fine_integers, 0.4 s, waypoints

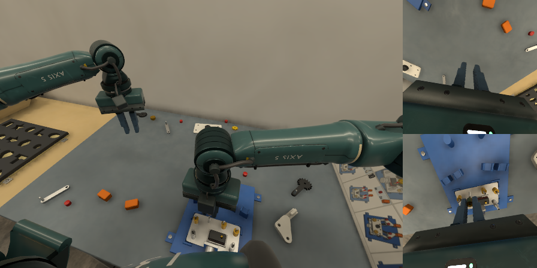R 295 60 83, 0 -1 -100, 0 -100 1, 13. L 430 348 169, -1 0 -100, -48 88 0, 18. Base. Head 17 40. Camera 110 25 485, 73 22 -65, 29 -96 0
29527,5973,8299,31348,24,-77,1263,43014,34828,16904,7739,-30336,14,1760,0,0,0,2962,7010

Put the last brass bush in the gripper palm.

29412,5995,6992,31389,26,-96,0,43002,34796,16937,7738,-30339,16,1760,-4,25,-1,2935,7009
